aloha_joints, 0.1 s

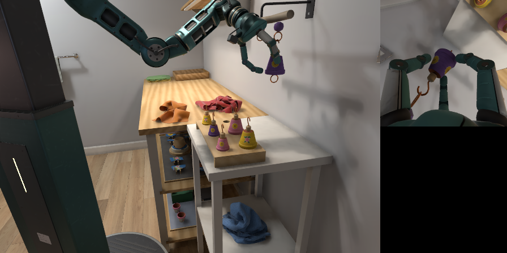R joints 58 41 85 -56 -90 -97, 280 -570 298, 2 -57 -82, 86 43 -28, 58, tips 0 -38 152, 32 18 152, -32 19 153. Torso joints 745. Base. Camera -491 -588 386, 87 33 -36, 34 -94 -6
[1.011, 0.710, 1.487, -0.984, -1.577, -1.696, 0.39, 0.000, -0.038, 0.152, 0.032, 0.018, 0.152, -0.032, 0.019, 0.153, 0.745, 0.000, 0.000, 0.000]

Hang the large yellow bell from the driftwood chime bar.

[1.011, 0.711, 1.487, -0.984, -1.577, -1.696, 0.40, 0.000, -0.038, 0.152, 0.033, 0.019, 0.153, -0.033, 0.019, 0.153, 0.745, 0.000, 0.000, 0.000]
